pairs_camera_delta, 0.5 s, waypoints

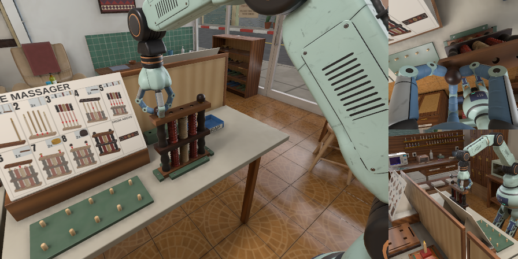R -111 -50 627, 2 85 52, 98 7 -16, 25, tips 0 -22 132, 18 10 132, -17 10 131. Base. Camera 1360, -2 -85 -53

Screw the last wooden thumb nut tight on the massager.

position x=+0 y=-1 z=+0 rotation rx=-0.8 ry=-26.0 rz=-16.0 grip=+10 thumb thumb_x=+0 thumb_y=-5 thumb_z=+0 index index_x=+3 index_y=+2 index_z=+0 middle middle_x=-4 middle_y=+2 middle_z=+0 | base forward=+0 left=+0 turn_left=+0.0
